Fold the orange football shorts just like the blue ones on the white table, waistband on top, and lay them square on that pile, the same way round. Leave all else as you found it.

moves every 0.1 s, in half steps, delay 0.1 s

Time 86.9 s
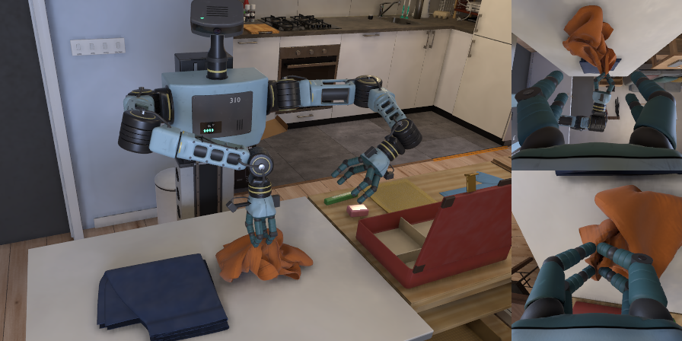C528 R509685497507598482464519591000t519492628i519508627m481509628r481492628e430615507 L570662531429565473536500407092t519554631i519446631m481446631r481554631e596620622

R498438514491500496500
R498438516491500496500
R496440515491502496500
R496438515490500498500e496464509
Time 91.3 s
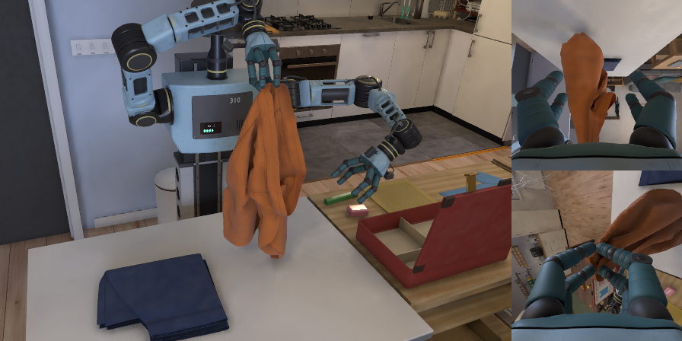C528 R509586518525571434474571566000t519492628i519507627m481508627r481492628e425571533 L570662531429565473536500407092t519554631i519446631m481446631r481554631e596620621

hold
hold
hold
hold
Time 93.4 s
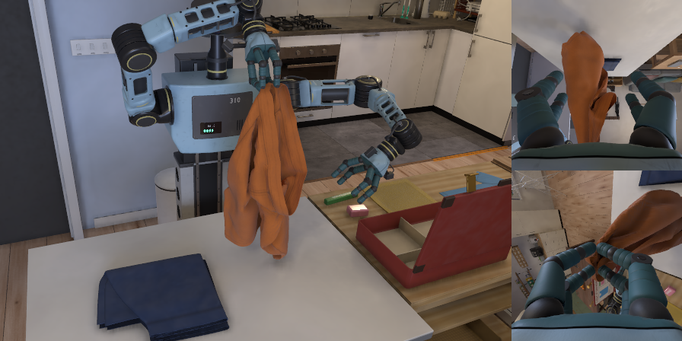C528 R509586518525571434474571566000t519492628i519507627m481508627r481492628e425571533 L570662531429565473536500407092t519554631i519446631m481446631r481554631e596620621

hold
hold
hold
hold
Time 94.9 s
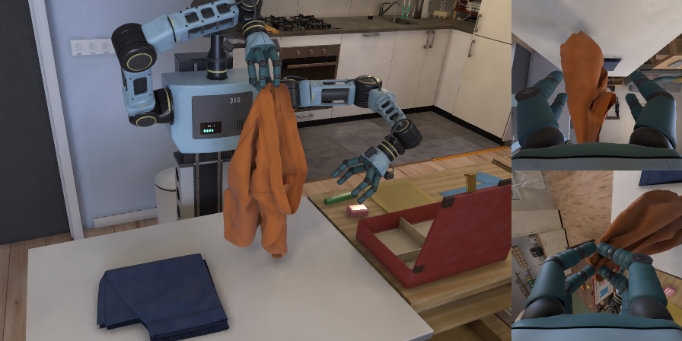C528 R509586518525571434474571566000t519492628i519507627m481508627r481492628e425571533 L570662531429565473536500407092t519554631i519446631m481446631r481554631e596620621

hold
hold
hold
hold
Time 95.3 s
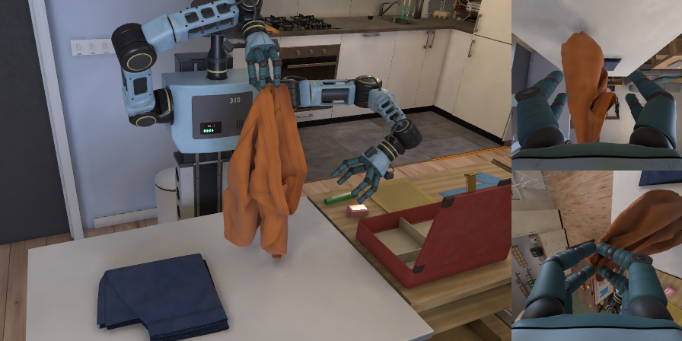C528 R509586518525571434474571566000t519492628i519507627m481508627r481492628e425571533 L570662531429565473536500407092t519554631i519446631m481446631r481554631e596620621

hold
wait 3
R493494502500492498500 L495498505499500504500
R489492503500484498500 L494496509497500505500
R484492504500478500500 L493496513496500507500
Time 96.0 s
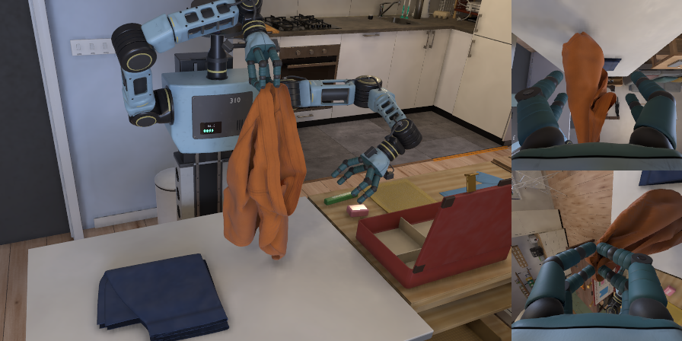C528 R509586518526571434473571566000t519492628i519507627m481508627r481492628e424571533 L570662531429564473536500407092t519554631i519446631m481446631r481554631e596620621

R482492506500474500500 L493496513496500509500
R484492506500474500500 L495496513498500510500
R486492507500474500500 L495498513498500510500
R486492505500474500500 L495498513498500510500
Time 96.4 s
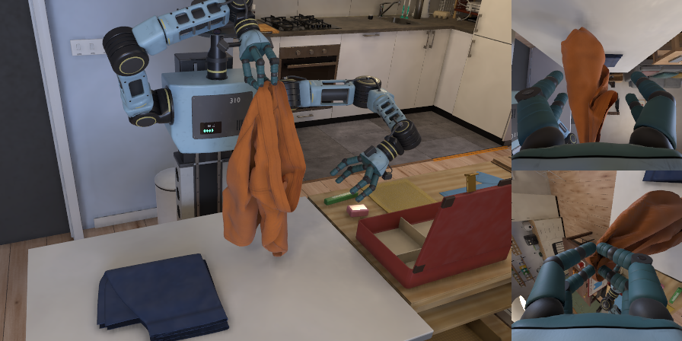C528 R507585518535571439465571562000t519492628i519507627m481508627r481492628e419573530 L569661533426560471536500407092t519554631i519446631m481446631r481554631e596621624

R484492506500474500500 L495498513496500509500
R484492506500472500500 L493498513496500509500
R484492506500474498500 L493496513496500509500
R484492504500474498500 L493496513496500509500
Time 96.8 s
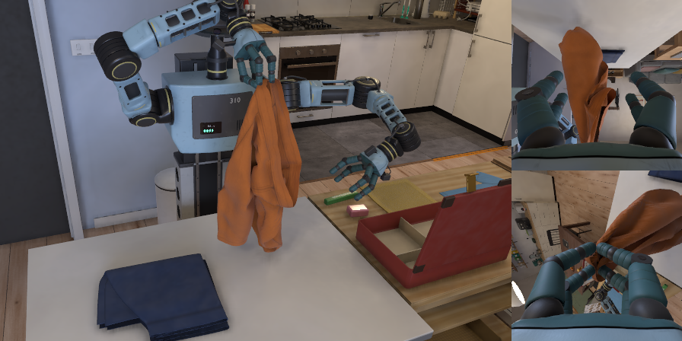C528 R505584519543571444456570556000t519492628i519507627m481508628r481492628e415575527 L569661534423556470536500407092t519554631i519446631m481446631r481554631e595622626

R486494505500474500500e472516487 L495496513496500507500
R486492505500472500500 L495498513498500508500
R486492505500472500500 L493498513498500510500
R484492504500474500500i500469478 L493498513498500510500
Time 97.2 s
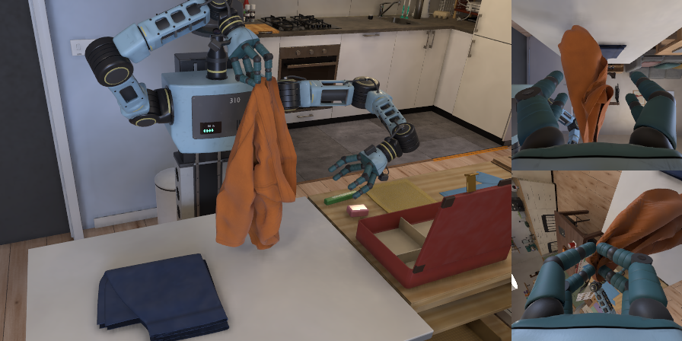C528 R504583520551571451449570549000t519492628i519507627m481508628r481492628e411578524 L568661536420551469536500407092t519554631i519446631m481446631r481554631e595623628

R484492504500474500500 L493498513496500509500
R484492504500474500500 L495498513496500509500
R484492506500474500500 L495496513496500509500
R486492507500474498500 L495496513496500509500
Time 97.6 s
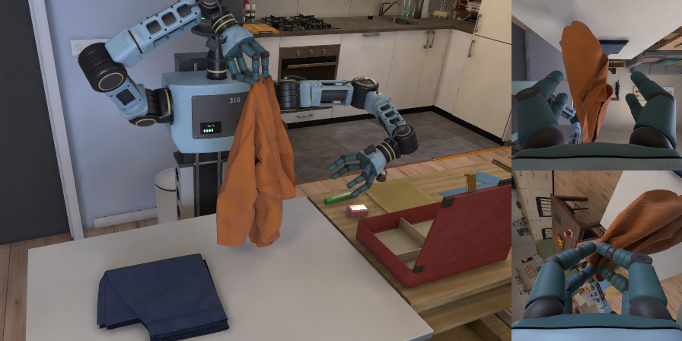C528 R502582520557571459442570541000t519492628i519507627m481508628r481492628e407581522 L567661538417546468536500407092t519554631i519446631m481446631r481554631e595624630

R486492505500472498500 L493498513498500508500
R484492504500472498500 L493498513498500508500
R484492504500472500500 L493498513498500510500
R484492504500474500500 L493498513496500509500
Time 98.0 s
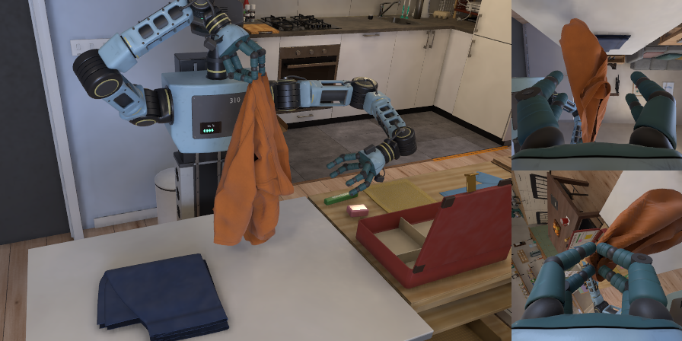C528 R500581521563571469437571532000t519492628i519507627m481508628r481492628e405585520 L567660540415542467536500407092t519554631i519446631m481446631r481554631e595625631

R486492505500474500500e487514493 L493496513496500509500
R486492505500474500500 L495496513496500509500
R486492505500474500500 L495496513496500509500
R484494504500474500500 L493498513498500510500
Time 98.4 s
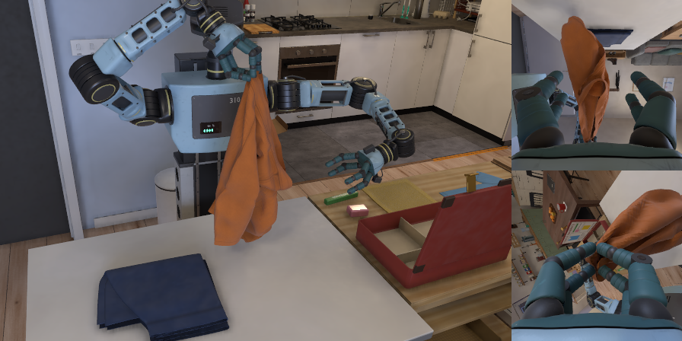C528 R499580522567571478433570522000t519492628i519507627m481508628r481492628e403587519 L566660541413537466536500407092t519554631i519446631m481446631r481554631e594626633

R486492505500474500500 L493498513498502508500
R486492505500472498500 L493498513496502507500
R486492505500472498500 L495498513496500509500
R486492505500472500500 L495498513496500509500
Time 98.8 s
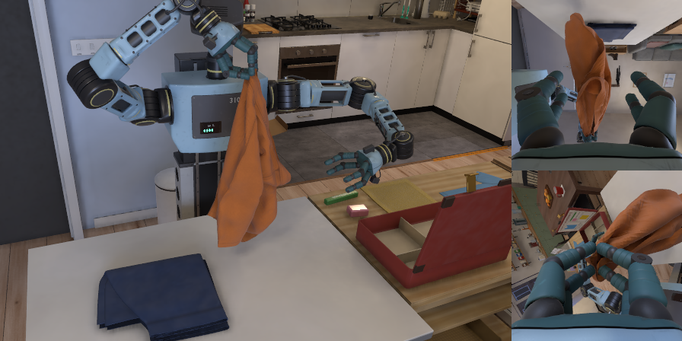C528 R497579523569571488430570512000t519492628i519507627m481508628r481492628e402590517 L565660543412532466536500407092t519554631i519446631m481446631r481554631e594626634

R486494505500476500500 L493496513496500509500
R489494503500482500500
hold
hold
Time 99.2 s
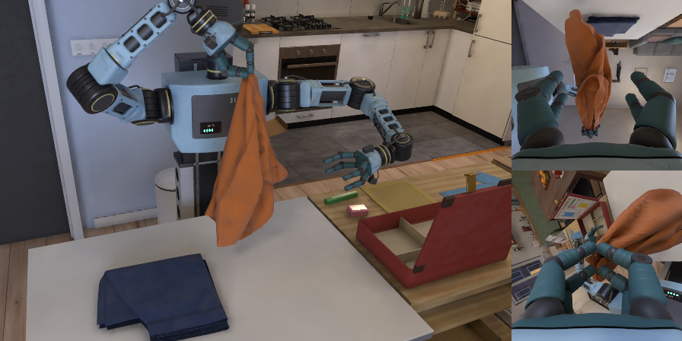C528 R496578523571571498429571503000t519492628i519507627m481508628r481492628e402592515 L565659545410527465536500407092t519554631i519446631m481446631r481554631e593627636

hold
hold
hold
hold
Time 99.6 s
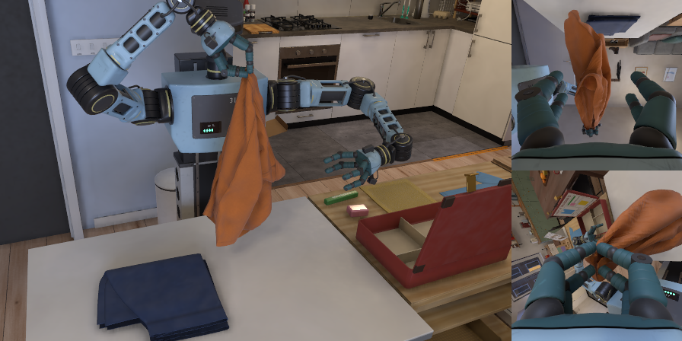C528 R495578523571571499429571501000t519492628i519507627m481508628r481492628e402593515 L564659545410526465536500407092t519554631i519446631m481446631r481554631e593627636

hold
hold
hold
hold
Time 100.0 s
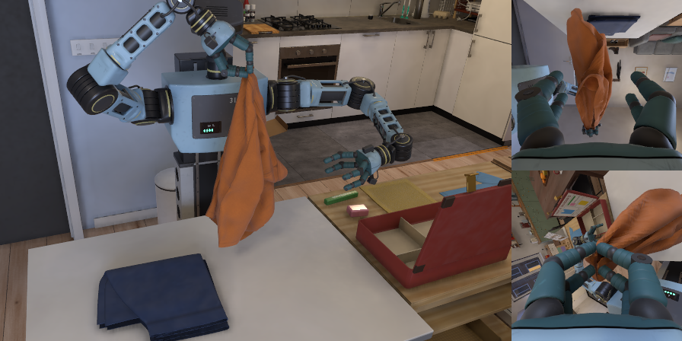C528 R495578523571571499429571501000t519492628i519507627m481508628r481492628e402593515 L564659545410526465536500407092t519554631i519446631m481446631r481554631e593627636

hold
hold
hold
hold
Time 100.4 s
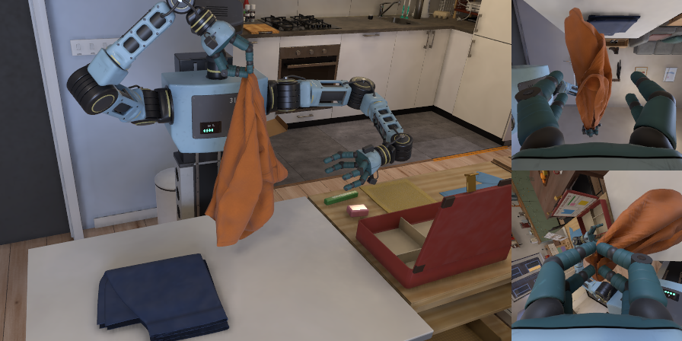C528 R495578523570571499429570501000t519492628i519507627m481508628r481492628e402593515 L564659545410526465536500407092t519554631i519446631m481446631r481554631e593627636

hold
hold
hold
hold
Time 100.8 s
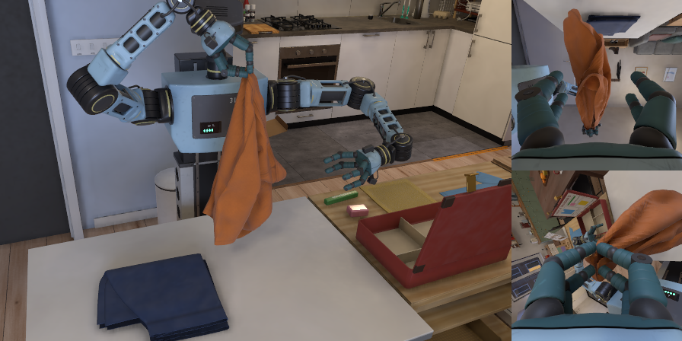C528 R495578523570571499429571501000t519492628i519507627m481508628r481492628e402593515 L564659545410526465536500407092t519554631i519446631m481446631r481554631e593627636

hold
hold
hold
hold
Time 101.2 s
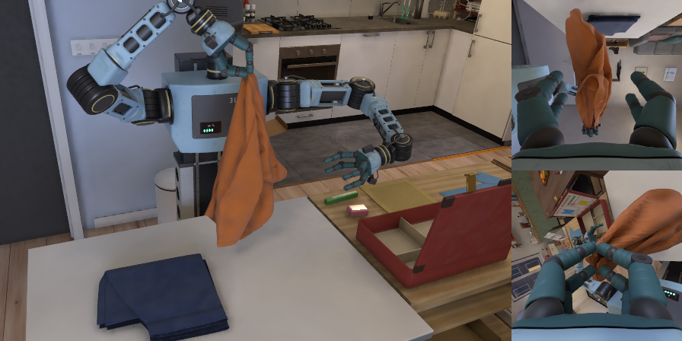C528 R495578523570571499429571501000t519492628i519507627m481508628r481492628e402593515 L564659545410526465536500407092t519554631i519446631m481446631r481554631e593627636

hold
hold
R499498496498504500500 L488488497
R501498488498508500500 L477478492499498498500t500496501i500507501m500507501r500493501
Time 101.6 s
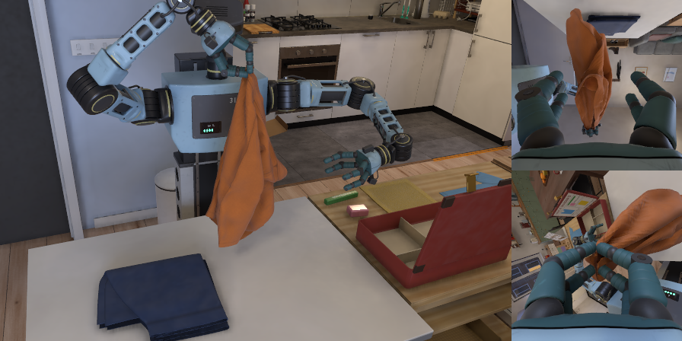C528 R495578523571571499429571501000t519492628i519507627m481508628r481492628e402593515 L564659545410526465536500407092t519554631i519446631m481446631r481554631e593627636

R501498482500510500500 L468468488497496497500t500497500i500502500m500502500r500498500
R501498480500512500500 L467464485495494497500t500492501i500513501m500512501r500487501
R501498480500512500500 L465462485t500498499i500501499m500501499r500500499
R501498480500512500500e497494505 L465462485495496497500t500494500i500511500m500511500r500489500
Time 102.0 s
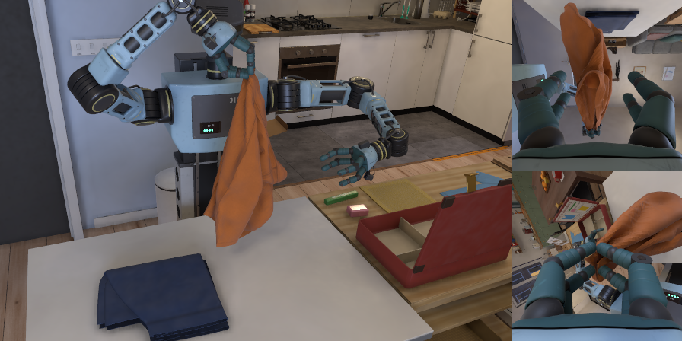C528 R496578520570571495429570505000t519492628i519507627m481508628r481492628e403592515 L560655543411527463538498408080t519549632i519453632m481452632r481547632e593627637

R502498478499514498500 L464464487495496497500t500500499i500497499m500498499r500503499
R502498478499514498500 L466464487495496497500t500495500i500508500m500508500r500492500
R502498478498512500500 L467462485494494499500t500500499i500497499m500497499r500503499
R502498478500512500500 L465462485i500500499m500500499r500500499
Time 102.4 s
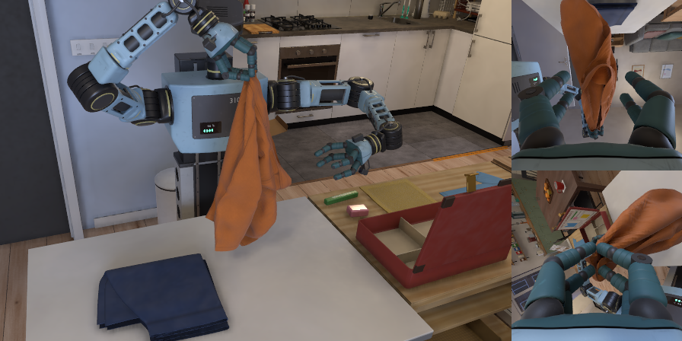C528 R497578516570571490430571510000t519492628i519507627m481508628r481492628e402591516 L555649540412528460540494408073t519546631i519457632m481457632r481544632e593626638

R504498478500512500500 L465464485496496499500t500501500i500497500m500497500r500503500
R503498480500514500500 L467464485495496497500t500498500i500499500m500499500r500499500
R503498480500514500500 L464464487495494497500i500501500m500501500r500499500
R501498480500514500500 L464462487495494497500t500499500i500501500m500501500r500499500
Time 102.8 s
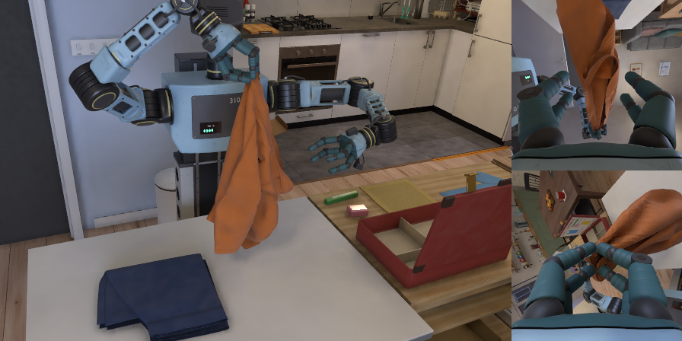C528 R498578512569571485431570515000t519492628i519507627m481508628r481492628e403591516 L550644537414528457542492410074t519545631i519455631m481455631r481545631e593626637

R501498480500512500500 L464462487495496497500t500495500i500509500m500509500r500492500
R502498478498512500500 L465464485495496497500t500497500i500503500m500503500r500497500
R504498478498512500500 L467464485495496497500t500492500i500510500m500510500r500490500
R504498478499512498500 L466464487497496497500t500499500i500501500m500501500r500499500
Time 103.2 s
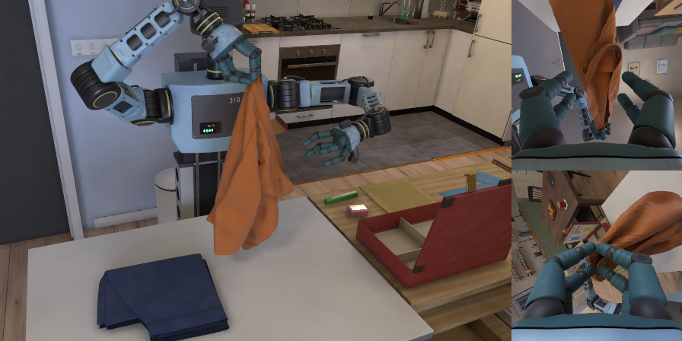C528 R499578508568571480432570520000t519492628i519507627m481508628r481492628e404590516 L545638534416528454544489411066t519541631i519460631m481460631r481540631e593625636

R503498480500512498500 L466464487496496499500t500499500
R501498480500512500500 L464462487494494499500t500500501i500499500m500499500r500501500
R500498485500510500500 L465464485t500499500
L465462485495494497500i500501500m500501500r500499500
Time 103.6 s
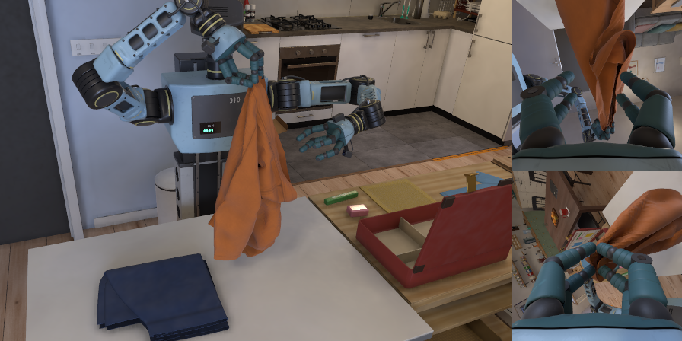C528 R500578505566571476433571524000t519492628i519507627m481508628r481492628e405589517 L539632532417528452546486413062t519539631i519461631m481462631r481539631e594624635

L465464485495496497500t500495499i500508499m500508499r500492499
L466466487495496497500t500499500i500501500m500501500r500499500
L475474492t500499500
hold
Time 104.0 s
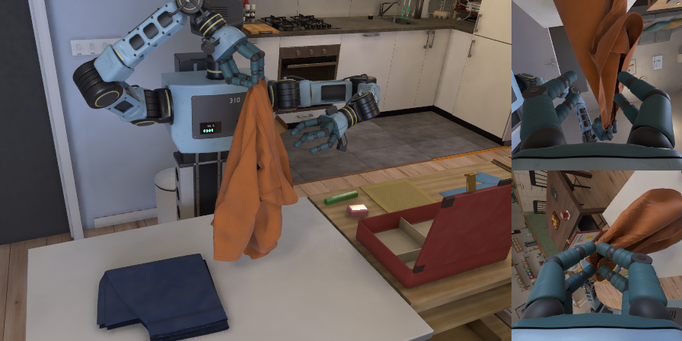C528 R500579504566571475434571525000t519492628i519507627m481508628r481492628e406589517 L534627529419529449548483414055t519536631i519465631m481465631r481535631e594622632

hold
hold
hold
hold
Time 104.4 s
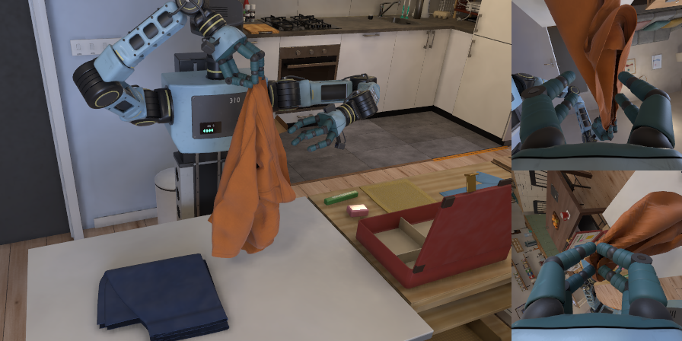C528 R500578504566571475434571525000t519492628i519507627m481508628r481492628e406589517 L534625529419528449548482414058t519537631i519463631m481463631r481537631e595622631

hold
hold
hold
hold
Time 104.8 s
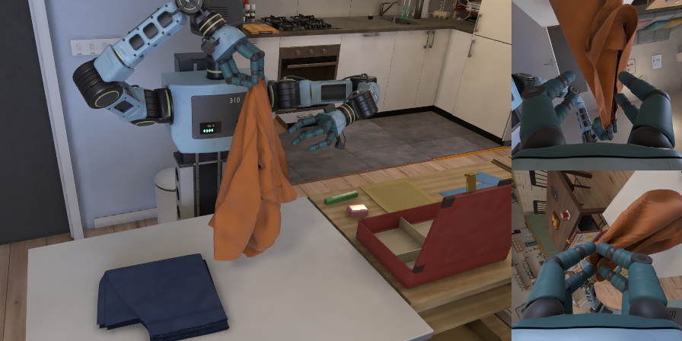C528 R500578504566571475434571525000t519492628i519507627m481508628r481492628e406589517 L534626529419528449548482414058t519537631i519463631m481463631r481537631e595622631

hold
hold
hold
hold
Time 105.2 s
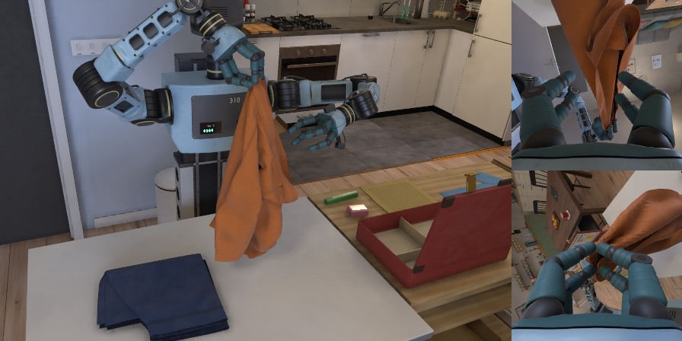C528 R500578504566571475434571525000t519492628i519507627m481508628r481492628e406589517 L534626529419528449548482414058t519537631i519463631m481463631r481537631e595622631

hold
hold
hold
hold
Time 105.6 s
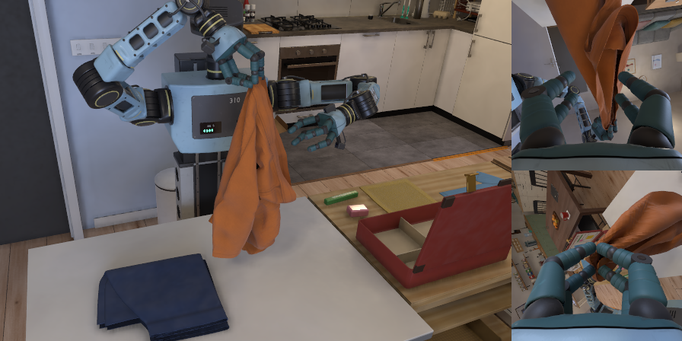C528 R500578504566571475434571525000t519492628i519507627m481508628r481492628e406589517 L534626529419528449548482414058t519537631i519463631m481463631r481537631e595622631

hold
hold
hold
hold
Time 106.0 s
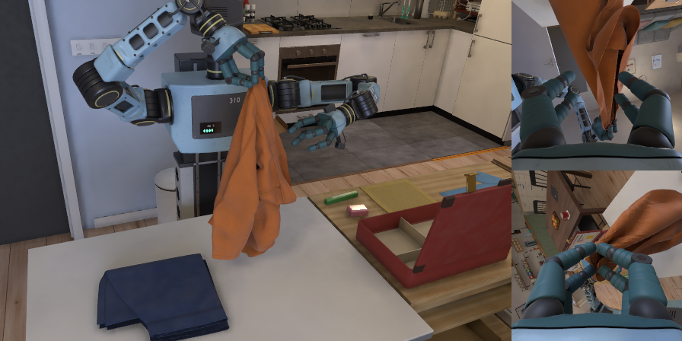C528 R500578504566571475434571525000t519492628i519507627m481508628r481492628e406589517 L534626529419528449548482414058t519537631i519463631m481463631r481537631e595622631

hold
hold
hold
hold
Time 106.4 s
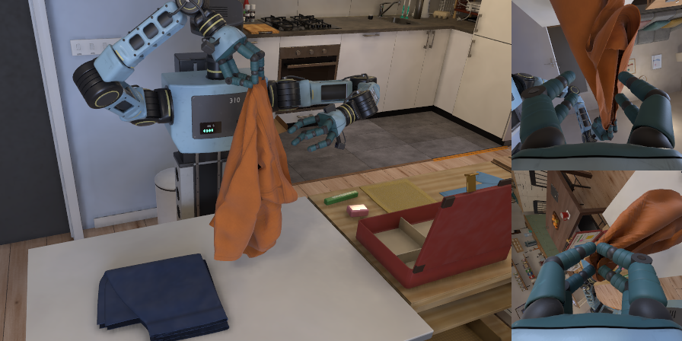C528 R500578504566571475434571525000t519492628i519507627m481508628r481492628e406589517 L534626529419528449548482414058t519537631i519463631m481463631r481537631e595622631

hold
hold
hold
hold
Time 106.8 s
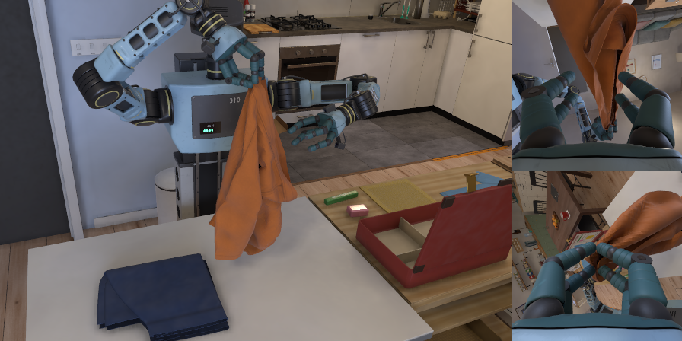C528 R500578504566571475434571525000t519492628i519507627m481508628r481492628e406589517 L534626529419528449548482414058t519537631i519463631m481463631r481537631e595622631

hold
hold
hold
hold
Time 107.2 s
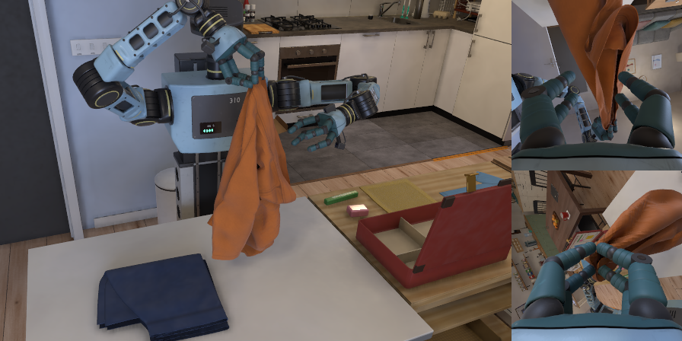C528 R500578504566571475434571525000t519492628i519507627m481508628r481492628e406589517 L534626529419528449548482414058t519537631i519463631m481463631r481537631e595622631

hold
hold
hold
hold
